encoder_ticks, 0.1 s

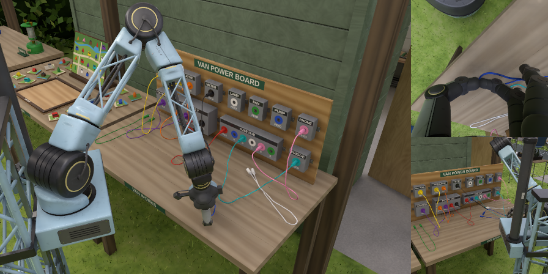R joints -42 48 -56 141 -83 -44 13, 505 -21 43, 17 10 -98, 28 95 15, 0, tips 0 -10 159, 30 94 177, 0 7 162, -30 93 176. Torso joints 534. Base. Camera 178 -888 985, 29 79 -54, 94 -34 1
1573,2590,1415,3655,1100,1551,2201,0,0,-10,159,30,94,177,0,7,162,-30,93,176,534,0,0,2048

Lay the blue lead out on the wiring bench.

1621,2622,1439,3656,1147,1537,2133,0,0,9,143,30,99,175,0,-24,135,-30,99,174,535,0,0,2048
